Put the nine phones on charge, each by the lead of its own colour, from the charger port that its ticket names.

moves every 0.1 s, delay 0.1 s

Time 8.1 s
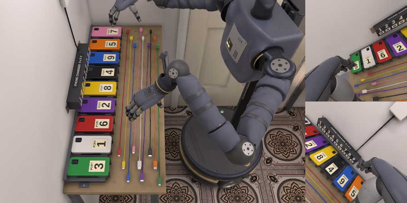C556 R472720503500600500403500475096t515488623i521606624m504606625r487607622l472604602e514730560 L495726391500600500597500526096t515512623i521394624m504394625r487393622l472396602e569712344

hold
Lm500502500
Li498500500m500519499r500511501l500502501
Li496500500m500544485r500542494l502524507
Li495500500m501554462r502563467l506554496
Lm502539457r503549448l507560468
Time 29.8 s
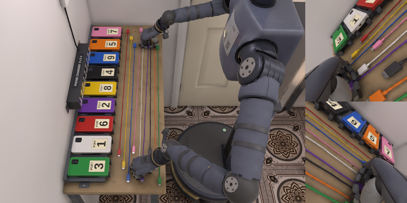C556 R495790533500600501400500500000t517535605i519556608m506543574r490540566l478539560e597731550 L491789356499599484600501496000t518462606i519444607m506457574r490460566l479461560e560698310

Ri501495499 Lt500498501i501504501
Ri500495499 Lt500497500
Ri500495499 Lt500496500i500504500
Rt500501500i500499499r500500499 Lt500496499i500505499
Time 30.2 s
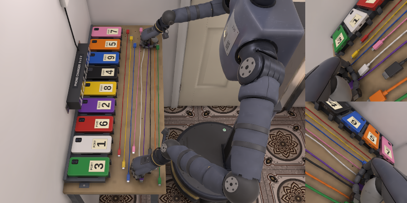C556 R495790533500600501400500500000t517535605i519551608m506543574r490540566l478539560e597731550 L491789356499599484600501496000t518460607i519446608m506457574r490460566l479461560e560698310

Rt501509497i501493495m500500498r500500498l501500498 Lt500499499i500501500
Rt502516493i503487490m500500497r500500497 Lt501491494i502508495m500500498r500500498l500500498
Rt503521489i504482486m500500497r500500497l501500497 Lt502484489i503515490m500500497r500500497
Rm500500497r500500497 Lt503479484i504520485m500500497r500500497l501500497
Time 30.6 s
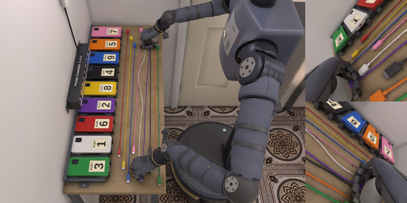C556 R495790533500600501400500500000t518537605i521549607m506543572r490540564l479539558e597731550 L491789356499599484600501496000t518460606i520446608m506457573r490460565l478461559e560698310

Rt503520488i504482485m500500497r500500497l501500497 L501504501m500500497r500500497
Rm500500497r500500497 Lt503479485i504519486m500500497r500500497l501499497
Rt503521488m500500497r500500497l500500498 Lm500500497r500500497
R500502500m500500497r500500497l500500498 L501501500m500500497r500500497l500500498
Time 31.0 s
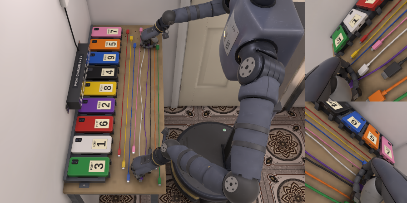C556 R495790533500600500400500500000t517537605i519549607m506543568r490540560l479539555e597731550 L491789356499599485600501496000t518459606i519447607m507456569r490460561l479460555e560698310

R500498500m500500497l500500498 L501497500m500500497r500499497l500500498
R500493499i505481484m500500497r500501498l500501498 L500491500m500500497l500499498
R500488499t503519488i505482485 L499486501m500500497r500499498l500499498
R500488499t502515491i503485488m500501498r500501498l500501498 L500488501t502483489i503516490r500499498l500499498
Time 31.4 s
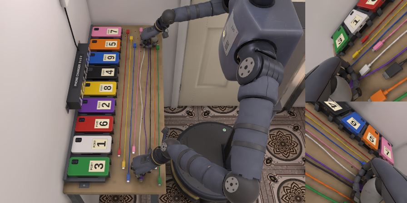C556 R495788532501600501400501500000t517538606i519550608m507544564r490540558l479540552e597730550 L491787356499599484600500496000t518459606i519447607m507456565r490459558l479459553e561697310

R501491500t502511494i503489491m500501498 L500492500t501487492i502512493m500499497r500499498l500499498
Rt501510495i502489492r499501499l500501499 L500496500t501490494i502509495m500499498
Rm500501499r499502499 Lm500499499r499499499
Rl500501500 Lr499498499
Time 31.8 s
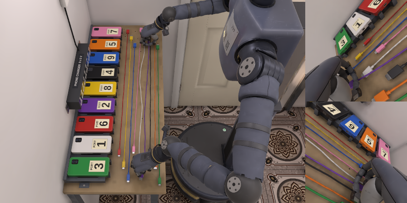C556 R495784532500600501400500500000t517538606i520550609m507545562r490541556l478541551e597729552 L492784356499599484600500496000t518460607i519447608m507455562r490458556l478458551e561695309

Ri502489492r500502500 Li502510494
Lr500499500
hold
Rm500500501
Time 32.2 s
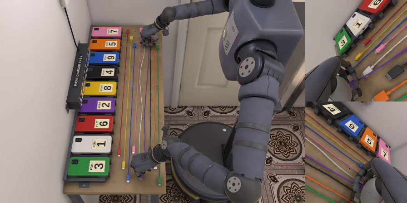C556 R495785532500600501400500500000t517538606i519550609m507545562r490543556l478542551e597729552 L492784356499599484600500496000t518460607i520447608m507455562r490457555l478458551e561695309

hold
Re503510488
Re505520474
Re505523467 L500499500
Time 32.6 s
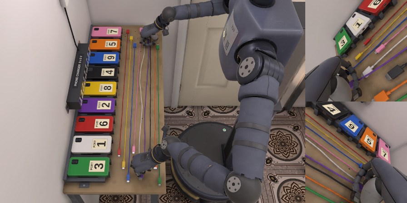C556 R495785533500600500400500500000t517538606i519550609m507545563r490543556l478542551e597731550 L492784356499599484600500496000t518460607i520447608m507455562r490457556l478458551e561695309

Re502523465
Re500522463
Re497520462
Re495517461
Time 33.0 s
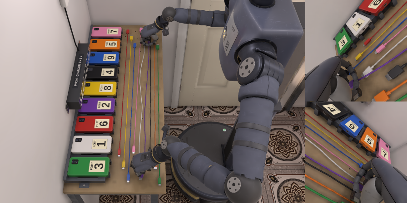C556 R495785532500600500400500500000t517538606i519550609m507545563r490543556l478542551e599741534 L492784356499599484600500496000t518460607i520447608m507455562r490457556l478458551e561695309

Re492515461
Re491513464
hold
hold
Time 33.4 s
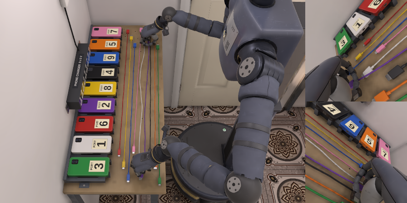C556 R495785532500600500400500500000t517538606i519550609m507545563r490543556l478542551e596748518 L492784356499599484600500496000t518460607i520447608m507455562r490457556l478458551e561695309

hold
hold
hold
R501494499502500500500 L501495500499499500500
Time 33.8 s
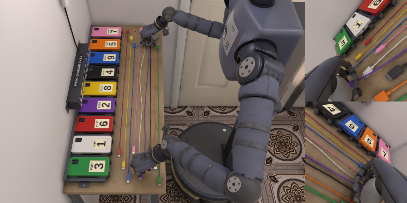C556 R495785533500600500400500500000t517538606i519550609m507545563r490543556l478542551e595748517 L492784356499599484600500496000t518460607i520447608m507455562r490457556l478458551e561695309

R502487499504499500500e500500498 L502488500497497501500
R502481500505497500500 L503481502496496502500
R502478499506494501500 L503478504495497502500
R501480498505489501500 L503481508496503502500
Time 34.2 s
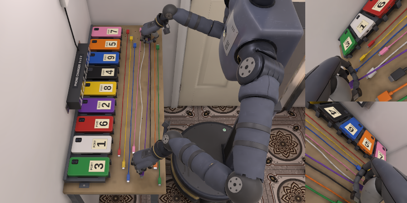C556 R496778532500600507400500497000t517538606i519550609m507545563r490543556l478542551e596748517 L492778357498598480600502500000t518460607i520447608m507455562r490457556l478458551e561694308

R499485498502486500500 L503486512498510501500
R498489497501483500500 L503489514499514500500
R497491497500482500500 L502491514500516500500
R498492497500482500500 L502492514500517500500
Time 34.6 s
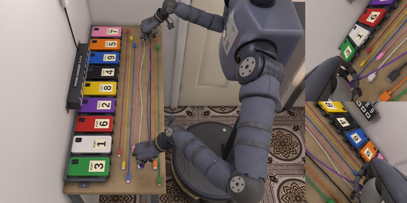C556 R495772531497599511403500474000t517538606i519550609m507545563r490543556l478542551e595745525 L493771362493597477599503485000t518460607i520447608m507455562r490457556l478458551e562692308

R498492497500482500500 L502492515500517500500
R496492496499481500500e490492519 L501492516501517500500
R494491496499481500500e486493517 L499491518501517500500
R492490494500482500500 L494490523500518500500
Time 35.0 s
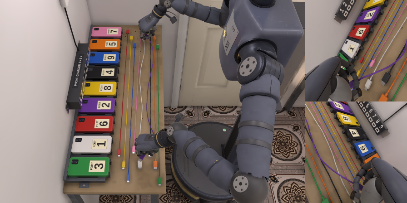C556 R494768530495599509414500448000t517538606i519550609m507545563r490543556l478542551e592741535 L494768369488597480591503460000t518460607i520447608m507455562r490457556l478458551e563689307

R489490493500482500500 L490490528500518500500
R485489492500481500500 L486490531500518500500
R483489491500482500500 L484489533500518500500e476504508
R482489490499482499500 L482488535500518500500e472505511
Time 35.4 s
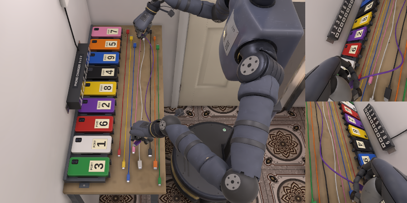C556 R488764526492599508432500426000t517538606i519550609m507545563r490543556l478542551e583738542 L489763381483597484577503436000t518460607i520447608m507455562r490457556l478458551e558690308

R481489489499482499500 L480489535500518500500e471506513
R477490486499484500500 L477492536500517500500
R473491481499485500500t502513493i503487490 L473494536500516500500
R468493476499486500500t502512494i503488491 L469497538500515501500t501488492i502511493
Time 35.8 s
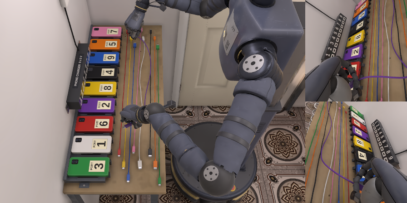C556 R479759520492600504454500411000t517538606i519550609m507545563r490543556l478542551e568734545 L479759397479597489557503418000t518460607i520447608m507455562r490457556l478458551e544693315

R464495473499488500500t502514492i503486489 L465499538500515502500t501486491i502513492
R463495472498488500500t503516491i504485488 L463500538500514501500t502484489i503514490
R463495473498488500500t503517489i504483486 L463499538500514501500t503482488i504516489
R464495473499488500500t503519488i505481484 L465498538500514502500t503481486i504518487
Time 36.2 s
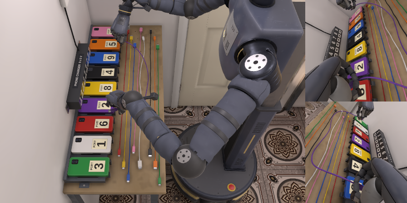C556 R463757509492600500472498404000t517538606i519550609m507545563r490543556l478542551e548730539 L463759415476597494538503408000t518459607i519447608m507455562r490457556l478458551e527696327

R465495475499489500500t503521486i505480482 L466499535500513502500t503479484i505519485
R469497480499491500500 L468501527500511501500
R475500486499493500500 L471502519500509501500e482500529
R481502493499494500500 L475503509501506502500e488502522
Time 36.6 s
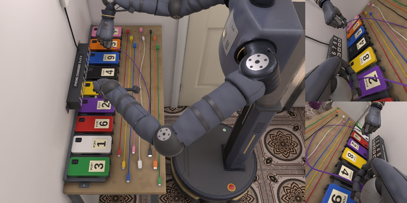C556 R449756499493600498487497401000t517539606i519550609m507545563r490543556l478542551e530722530 L449759429474597498520503402000t518459607i519447608m507455562r490457556l478458551e514696344

R486502498499496501500t503519487i505481483 L479504502501504501500e492504517
R491502500500498501500t503515491i504484488m500500499r500500499 L485504500500503501500
R495502500500499500500t502511494i503488491l500501499 L490502500t502483488i504516489
Rt502510495i503489492 L495501500t502487491i503513492m500499499r500499499
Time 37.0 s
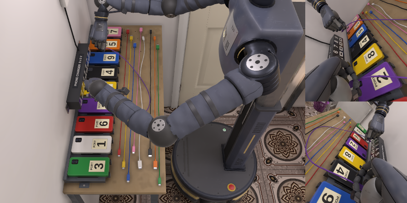C556 R443757498493600497493496400000t517538606i519550609m507545562r490543556l478542551e522717525 L440760430472596500514504401000t518459607i519447608m507455562r490457556l478458551e510697352

R499500500 L499501499500500500500t501490493i502510494r500500499
R500500500l501499501
Lm500500501
Rm500500501 Lr500500501
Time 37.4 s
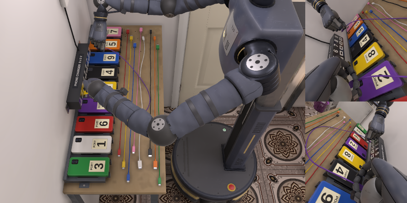C556 R442757498493600496493496400000t517538606i519550609m507545562r490543555l478542550e521716525 L439761430472596500514504401000t518460607i520447608m507454561r490457555l478458550e509697353

hold
hold
L498499500
L497499500
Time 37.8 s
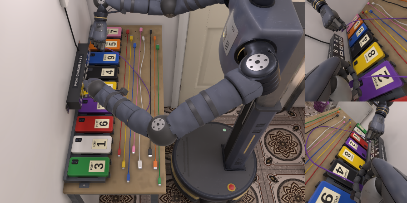C556 R442757498493600496493496400000t517538606i519550609m507545563r490543555l478542551e521716525 L439761430472596500514504401000t518460607i520447608m507454562r490457556l478458550e509697353

L495498500500501500500
L494498499
L494499500
L494500500
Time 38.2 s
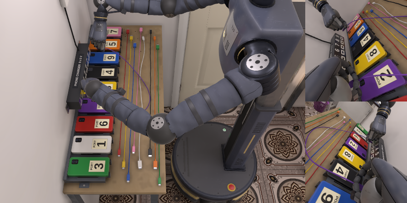C556 R442757498493600496493496400000t517538606i519550609m507545563r490543555l478542551e521716525 L437760430473596500513504401000t518460607i520447608m507454562r490457556l478458550e509697355

L495500500
L496499499t501488492i502511493
Lt501486491i502513492
Lt502484489i503514490
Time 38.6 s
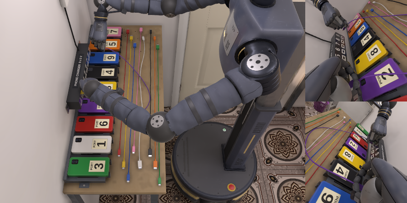C556 R443757498493600496493496400000t517538606i519550609m507545563r490543555l478542551e521716525 L436760430473596500513504401000t518460607i519447608m507454562r490457556l478458550e508698356

L497500500t502482488i503516489
Lt503480486i504518487
Lt503479484i504519485
hold
L497500500496500501500
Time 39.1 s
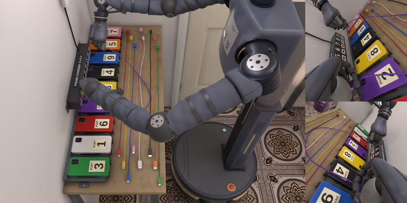C556 R443757498493600496493496400000t517538606i519550609m507545563r490543555l478542551e521716525 L436760430473596500513504401000t518459607i519447608m507454562r490457556l478458550e508698356

L497499500492500502500
L497499500488500503500
L497499500485500503500
L496498500484501503500
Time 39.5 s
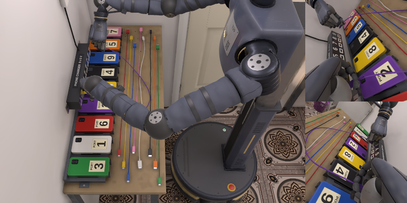C556 R443757498493600496493496400000t517538606i519550609m507545563r490543555l478542551e521716525 L436760430470595490512494401000t518459607i519447608m507454562r490457556l478458550e506695358

L496498500485501503500
L495498499492500503500
L493499498500500502500
L494500497508500501500i504519486e502502493
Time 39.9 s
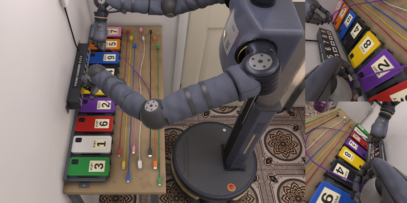C556 R443757498493600496493496400000t517538606i519550609m507545563r490543555l478542551e521716525 L435760430466590473512476404000t518459606i519447608m507454562r490457556l478458550e503690363

L494499497514499500500
L494499497516499500500
L493500497516499501500
L491500497512500501500
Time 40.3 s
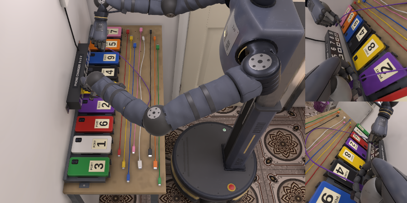C556 R443757498493600496493496400000t517538606i519550609m507545563r490543555l478542551e521716525 L435760430466593488512492401000t518459606i519447607m507454562r490457556l478458550e506693358

L488499496507500501500
L487498497503499501500
L489500498
hold
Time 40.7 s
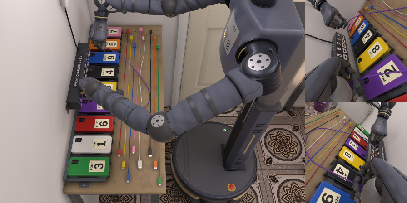C556 R443757498493600496493496400000t517538606i519550609m507545563r490543555l478542551e521716525 L434760430466594500512504401000t519459606i519448607m507454562r490457556l478458550e508697356

hold
hold
R501503494 L493500497t502481487i503517488m500501501l500500501
R506505486 L496500497t501490493i502508494m500501505r499500503
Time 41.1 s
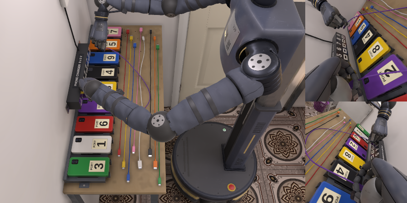C556 R443756498492600496493496400000t517538606i519550609m507545563r490543555l478542551e521716525 L434760430466594500512504401000t519459606i519448607m507454562r490457556l478458550e508698356

R513508475501499500500 L499500498t499501499i499498499m500501507r500504506l501503505
R519509466 L501499498t499505500i499494500m500501510r500503509l501503508
R523510461501499499500 L503498498i499494501
R526510459 L504497498m500501504r500499503
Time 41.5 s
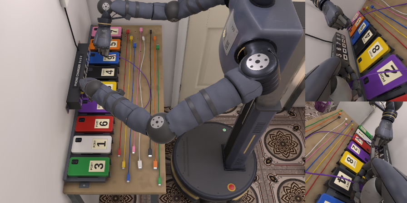C556 R449759488492600497494497400000t517538606i519550609m507545563r490543555l478542551e527723523 L434760430465594500512504401000t518461605i519445607m507456570r490460562l479461556e509697354

R527510458500499499500 L507493499i500499501m499500501r500500501
R526510459e515519483 L509488497501500501500i500501500
R526510459500498500500 L510486490504501503500
R526510459501498500500e512512490 L510486483507501505500
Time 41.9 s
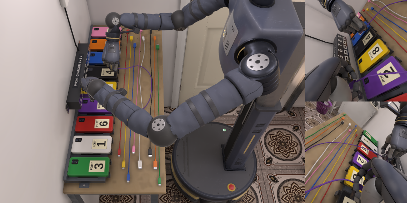C556 R460764469494600498495497400000t517538606i519550609m507545563r490543555l478542551e534732517 L437757429465594500513505401001t517465606i518441608m506457574r490460566l479461559e510696351

R525510458501499499500e509507494 L510488475510501507500
R524511458e505505495 L510492470513502508500
R519515459500499500500e498500498 L508499468514502509500
R512519461501499500500t502511494i503488491e494497494 L506506468513502510500
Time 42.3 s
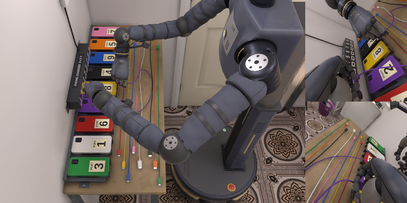C556 R471769451494600499497499400000t517538606i519550609m507545563r490543555l478542551e538736514 L441751419456589514509520402001t517465606i518442608m506457574r490460566l479461559e520698337

R503523465501499499500t502514492i503486489 L502517468513502510500
R497525469t503516490i504484487 L498528468513501510500
R493522478t503517489i504483485 L496534469513501509500
R490516488t503519487i505481483 L496533471512501509500
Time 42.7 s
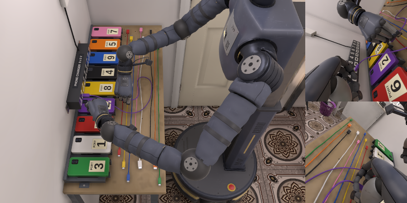C556 R473779435496600500499500400000t517538606i519550609m507545563r490543555l478542551e535735507 L441757406444576532502540408001t517465606i518442608m506457574r490460566l479461559e535713332

R491510496t503519488i505482484 L498525479509501508500
R494505500t502514491i503485488m500500499l500501500 L499516488506501505500
Rt502510494i503489491 L499507495
L500503499
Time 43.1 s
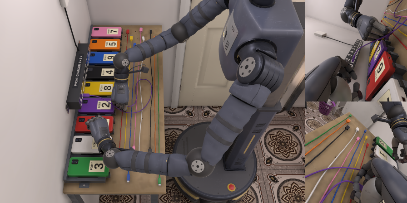C556 R470784432496600500499500400000t517538606i519550609m507545563r490543555l478542551e533734502 L440768396437564543496553415001t517465606i518442608m506457574r490460566l479461559e540725340

hold
Rl500499500
Rm500500501
R498501500
R497501500500499500500
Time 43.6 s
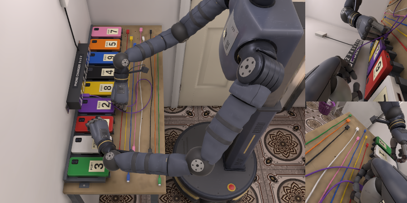C556 R470784432495600500499500400000t517538606i519550609m507545562r490543555l478542550e533734502 L440769396437564544496553416001t517465606i518442608m506457574r490460566l479461559e540726341

R496500500
R495500500
R495500500r500500501
R495500500
